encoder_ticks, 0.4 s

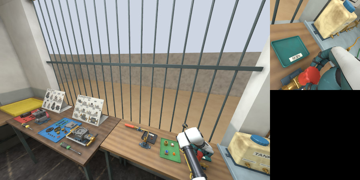R joints 25 21 83 -17 -100 75, 476 -475 122, 1 1 -100, 6 -100 -1, 34, tips 15 21 124, 24 71 125, 6 70 125, -10 42 56, -22 41 51. Torso joints 412. Base. Camera 89 -11 735, 93 -7 -35, -7 -100 0
2334,2283,2994,1850,907,2896,34,15,21,124,24,71,125,6,70,125,-10,42,56,-22,41,51,412,0,0,2048

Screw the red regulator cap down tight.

2425,2247,2856,1781,814,3081,19,18,44,118,23,59,122,6,60,122,-11,42,57,-21,41,51,412,0,0,2048
